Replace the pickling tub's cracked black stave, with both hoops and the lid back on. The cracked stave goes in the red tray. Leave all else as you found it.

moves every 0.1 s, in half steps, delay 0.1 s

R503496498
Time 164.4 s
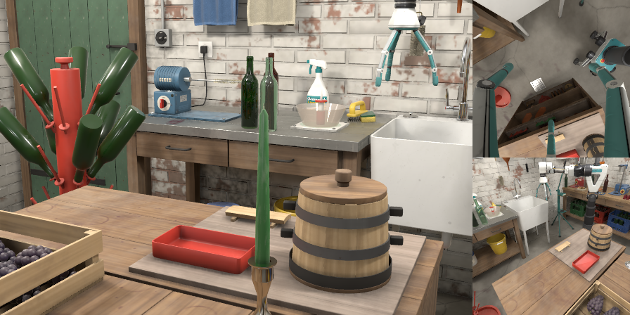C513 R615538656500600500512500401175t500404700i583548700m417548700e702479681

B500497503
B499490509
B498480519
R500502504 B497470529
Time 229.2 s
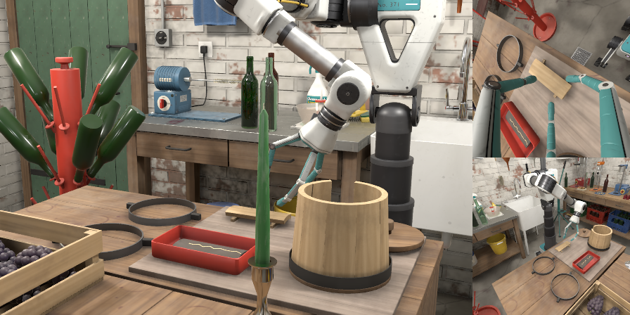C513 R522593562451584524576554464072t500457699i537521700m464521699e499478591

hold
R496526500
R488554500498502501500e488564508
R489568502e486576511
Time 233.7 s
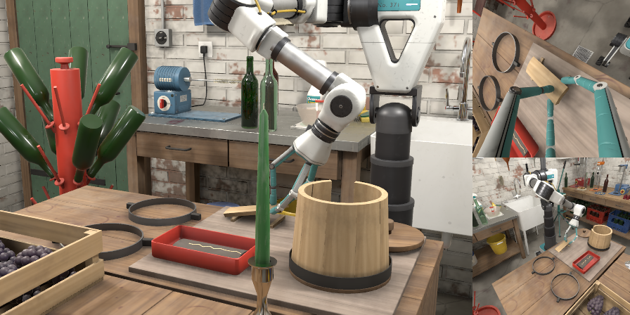C513 R518599562451584523575554463030t500501697i528514699m472514699e495488594

R469428518t500503499i480495495
R462428522i480496495m519496495
R456436523
R457446522m518497496
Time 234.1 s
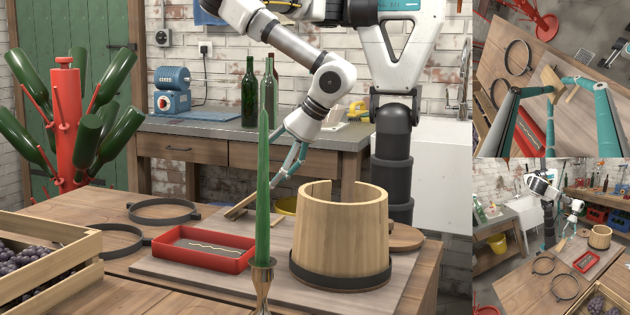C513 R512587565451584523576554463030t500501697i528514699m472514699e490480600

R470466517t500502500i481496496
Rm519498496e491482515
R499494503t500501500
Ri481496495
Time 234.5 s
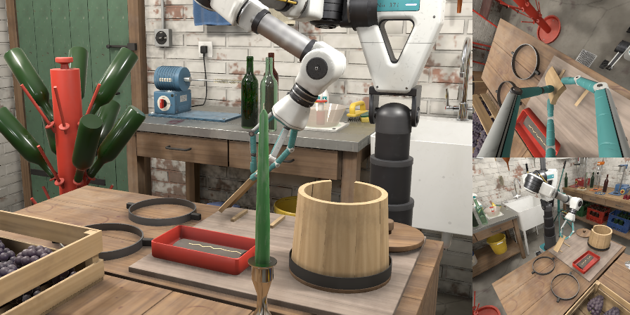C513 R507582568451584523576554463030t500501697i528515699m472514699e485475606

hold
R503492501i480496495
R506468498494506499500
R513442494486516497500t500501499
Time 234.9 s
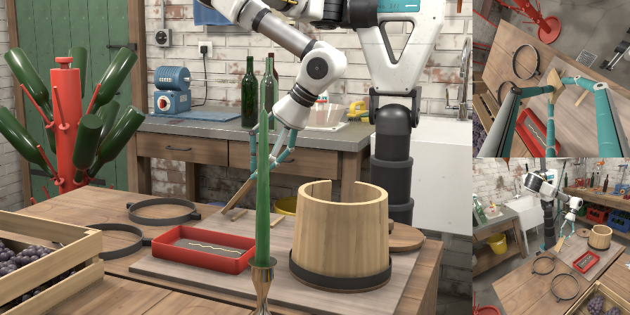C513 R507581568451584524575554463030t500501697i528515699m472515699e486474606

R532436480472530494500i480497495
R551450468465542489500
R568466454459548488500t500500501m519498495
R575478450458552486500
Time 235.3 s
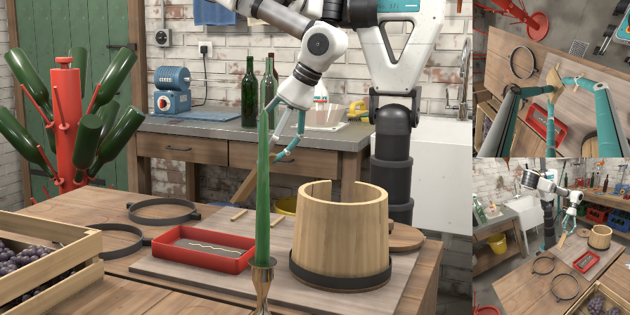C513 R513572563459589517569543441030t500501697i528515699m472515699e484470610

R578482451458552486500
R578482451457554485500t500506496i484492496m515492496e499504498
R578482451460554482500e499502498
R577484449463554479500t500505497m516492496
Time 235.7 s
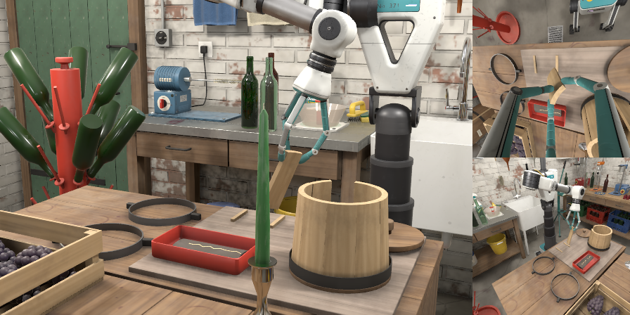C513 R527569554471595505547519414030t500501697i528514699m472514699e484470609

R577486449466554477500i483493496m517494496
R577484449467556474500m517495496
R576484452468556473500i483494496
R573486451469554474500
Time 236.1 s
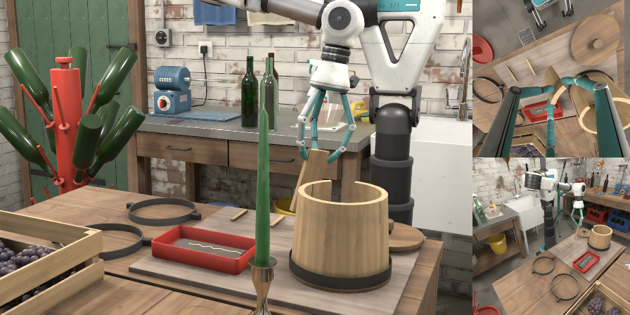C513 R541567544484598492517495402029t500501697i528514699m472514699e485472607

R562492449473546477500m517495496e504524491
R546498445478538481500e504520491
R525506446484528486500t500504499i482494496
R509510454490518492500
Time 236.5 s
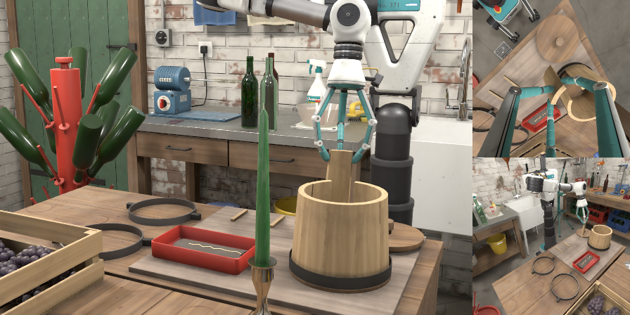C513 R552566533494598480488480403029t500501697i528514699m472514699e486476604

R501510471495508496500i482495496
R499504484m518496496
R501500494
hold
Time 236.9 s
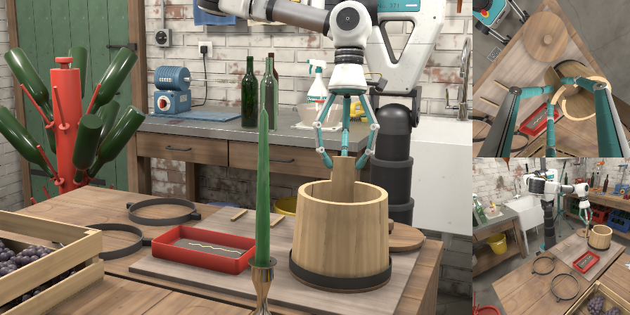C513 R552568528495597478482477404029t500501697i528514699m472514699e488479603

hold
R499502487494500502500
R496506474489498502500
R495510470
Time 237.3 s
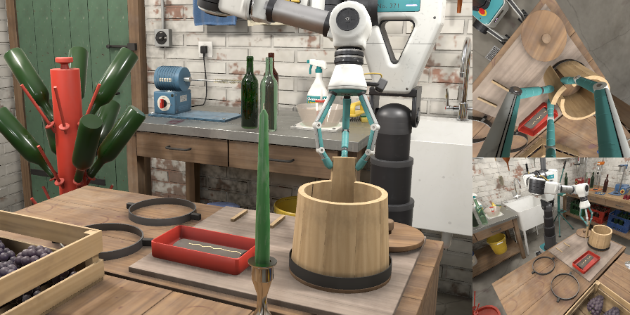C513 R552568526495597476482476405029t500501697i528514699m472514699e488479603

R497510473494500502500t500503499
R500508481496500500500i481496495
R500510486496500500500
R502514492
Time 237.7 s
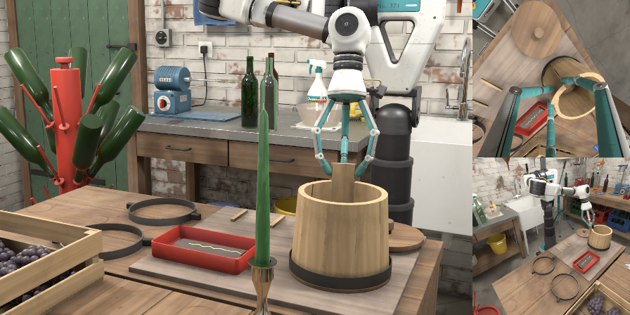C513 R551570522495596472482472406029t500501697i528514699m472514699e488481602

R502520496
R503524501
R504526502
R502524503502500499500e500510500
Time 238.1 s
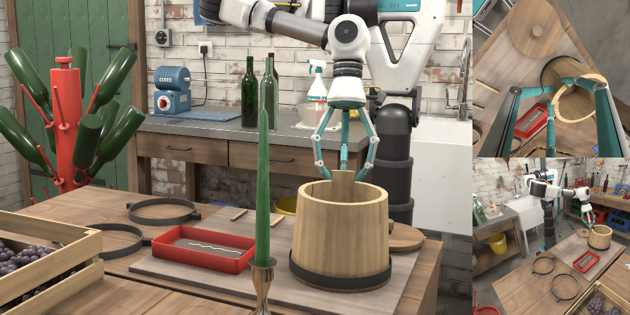C513 R551574521495596472483471406029t500501697i528514699m472514699e488484601

R504520502t500502499
R503512501
R504506502501500502500
hold
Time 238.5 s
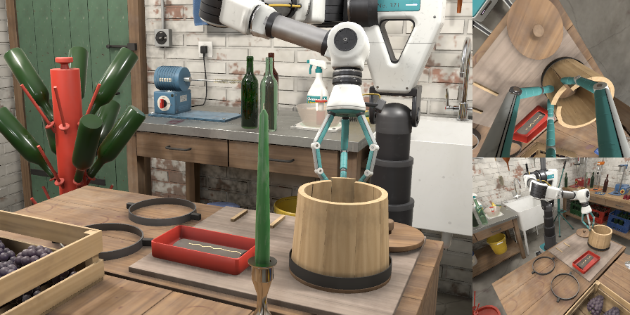C513 R551578521495596472482472406029t500501697i527514699m472514699e489485601

Rt500502500
hold
Rt500501500i486497497m514497497
Ri495499499m505499499
R502502503t500500499i501500500m499500500
R503500505t500499499i501501500m499501500
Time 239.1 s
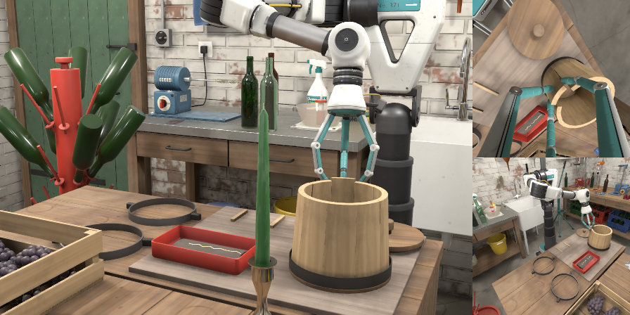C513 R551578521495596472483472406030t500501697i528515699m471515699e489485600

R503498505t500497500i501501500m499501500
R503494505t500497500i502501500m498501500
R503490505t500492501i504503500m495503500
R503482505t500479502i509506500m491506500
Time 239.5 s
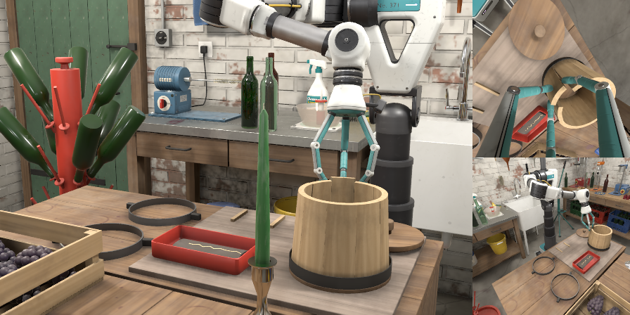C513 R551578522495596473483472406035t500498697i530516699m469516699e489485601

R502476503t500471502i509507500m491507500
R501468494494500502500t500477501i506504500m495504500
R499466487488500503500i501501500m500501500
R498474478479500504500t500496500i498499500m502499500
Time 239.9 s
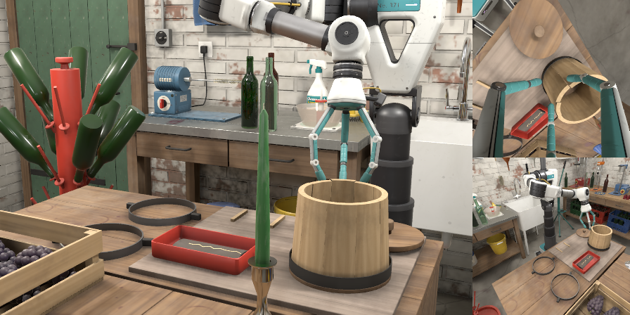C513 R551574521494595471483470406069t500468699i539522699m461522699e488484601

R497486473474500504500i496498501m503498501
R497496469479498504500i496498500m504498500
R496498467485498502500i496498500m504498500
R496498467i496498500m504498500e504500495
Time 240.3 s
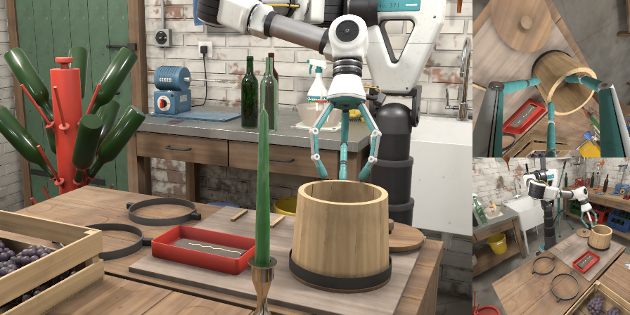C513 R549571516492591459484458411065t500466699i535520699m464520699e487485603

R498496471i496498500m504498500
R501486483500500500500i496498500m504498500
R503474498504500500500
R504454510509500499500m502499500
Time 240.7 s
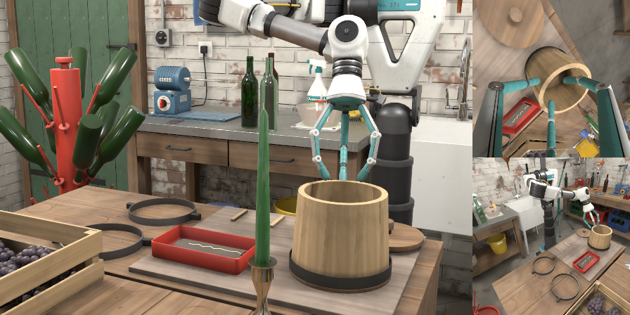C513 R549570511492590457484457411058t500466699i531518699m469518699e488485602

R505436511512500497500
R504428507513500499500
R503430501513500499500
R504450500
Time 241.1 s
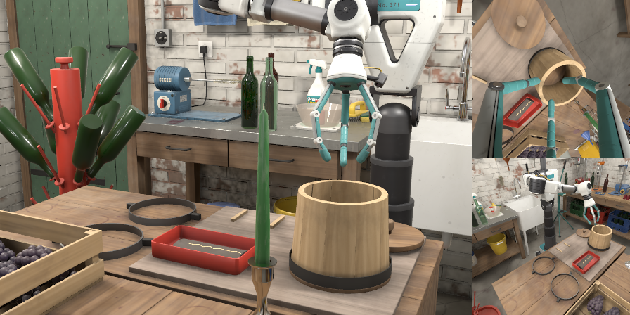C513 R549560513493593464484463409056t500466699i530517699m470517699e488478602

R503472501
hold
hold
R503498501
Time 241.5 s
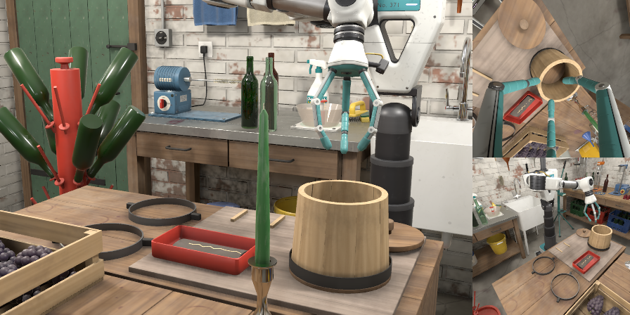C513 R549555513494594466484466408056t500466699i530517699m470517699e489474601

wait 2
R480498506499488510500t500494500i505503500m495503500e491488513
R454498513500476522500t500488500i510506500m490506500
R422498519501460535500t500484500i514508500m486508500
R403500523501448542500t500483500i515509500m485509500
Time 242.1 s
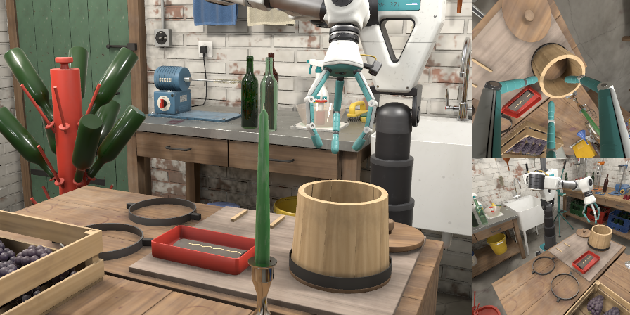C513 R544555514490593465494465407072t500457699i537521699m463521699e488473603

R390500525501442549500t500483500i515509500m484509500e464484556
R387504527502442551500t500483500i516509500m484509500e461486562
R387508527503442553500t500483500i516509500m484509500e467490559
R388514529508442554500t500483500i515509500m485509500e464496563
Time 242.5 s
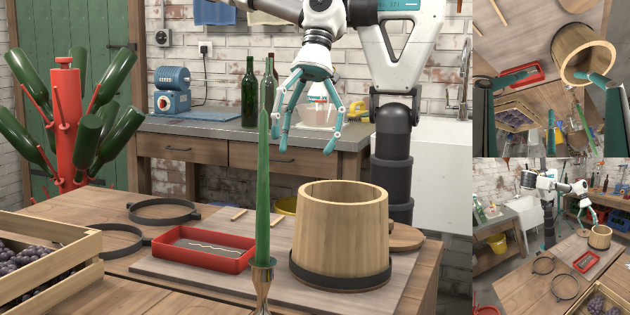C513 R523556517476588460536469412118t500435699i556533700m443533700e482470612

R387516527509444556500t500483500i515509500m485509500e468498561
R387522527512446556500t500483500i515509500m485509500e468510561
R386526525512448556500t500484500i515508499m485508499e465534565
R386532525515448557500t500483497i514508496m486508496e461564572
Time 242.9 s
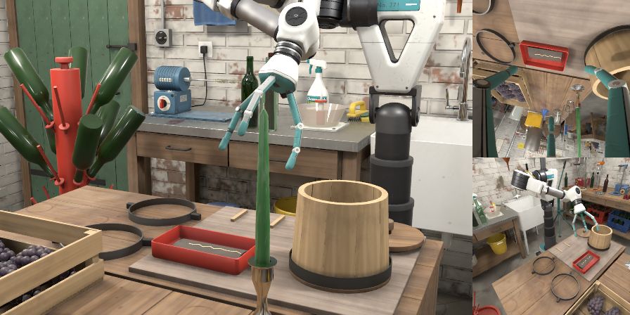C513 R501559521463580454571492430165t500411699i577545700m423545700e477469622

R385536528516450559500t500483493i514508493m486508493e461584577
R385536528516450559500t500483490i515509490m485509490e468582580
R385538528517452560500t500484489i515509488m485509488e476570574
R384536526520454561500e482562573
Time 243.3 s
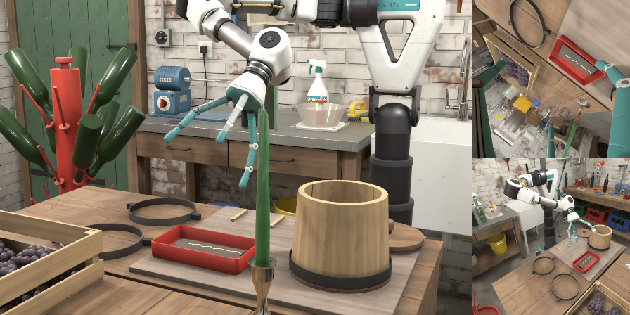C513 R480565525452570447586526456175t500389691i595555691m405555691e470481635

R386536525524458563500e488554562
R386538525526462564500e492552555
R386538525527464566500e497554547
R384538526527466566500e498544542
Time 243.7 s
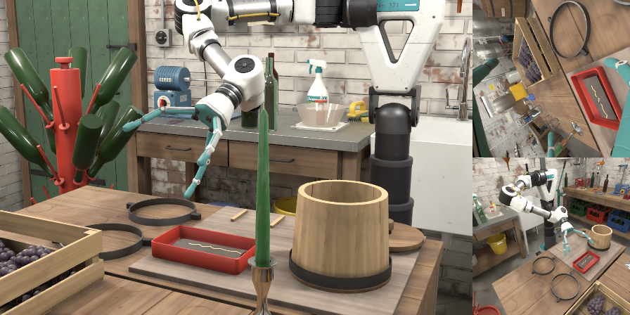C513 R458571529441558443577562484175t500382685i602559684m397559684e468491646

R385538528527468566500e500542540
R387538527529468564500e501536535
R396544523528472558500
R410550522522476550500e506540513
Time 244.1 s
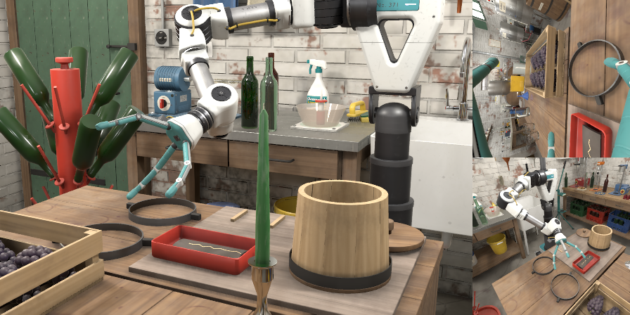C513 R436577533433543439547588510175t500382685i602559684m397559684e468499653

R434550516515482535500e507540503
R457544511511490524500
R477526505
R492512503503498505500
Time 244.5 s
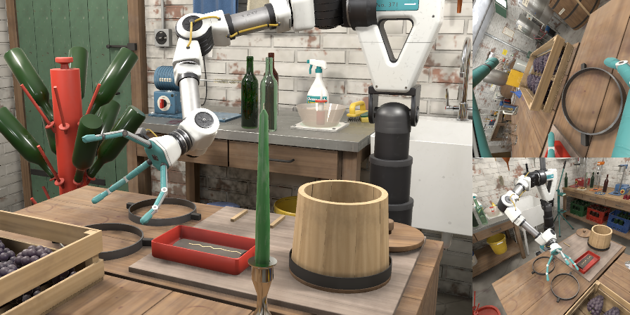C513 R425586536431535436526594523175t500382685i602559684m397559684e469505654

hold
R501498502500500500500
hold
hold
